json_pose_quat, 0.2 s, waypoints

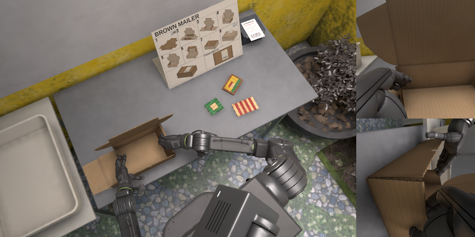R 465 -92 834, 67 -14 -73, 22 98 2, 10, tips 10 36 99, 12 60 105, 2 58 105, -10 55 102, -24 56 92. L 457 95 838, 19 -61 -77, -98 -8 -18, 81, tips 13 22 97, 17 -100 99, 3 -101 98, -11 -102 95, -24 -99 77. Base. Camera 145 100 2050, 28 -22 -93, -62 -78 0
{"right": {"position": [0.465, -0.092, 0.834], "rotation": [0.366, 0.105, 0.924, -0.032], "gripper": 0.010, "thumb": [0.010, 0.036, 0.099], "index": [0.012, 0.060, 0.105], "middle": [0.002, 0.058, 0.105], "ring": [-0.010, 0.055, 0.102], "little": [-0.024, 0.056, 0.092]}, "left": {"position": [0.457, 0.095, 0.838], "rotation": [0.164, 0.671, -0.658, 0.300], "gripper": 0.081, "thumb": [0.013, 0.022, 0.097], "index": [0.017, -0.100, 0.099], "middle": [0.003, -0.101, 0.098], "ring": [-0.011, -0.102, 0.095], "little": [-0.024, -0.099, 0.077]}, "base": [0.000, 0.000, 0.000]}

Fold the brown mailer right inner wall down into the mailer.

{"right": {"position": [0.465, -0.097, 0.821], "rotation": [0.354, 0.104, 0.928, -0.045], "gripper": 0.000, "thumb": [0.017, 0.059, 0.086], "index": [0.016, 0.036, 0.096], "middle": [0.004, 0.046, 0.101], "ring": [-0.010, 0.050, 0.100]}, "left": {"position": [0.458, 0.094, 0.837], "rotation": [0.164, 0.671, -0.658, 0.299], "index": [0.018, -0.103, 0.097], "middle": [0.003, -0.102, 0.098], "ring": [-0.011, -0.101, 0.096], "little": [-0.023, -0.098, 0.078]}}
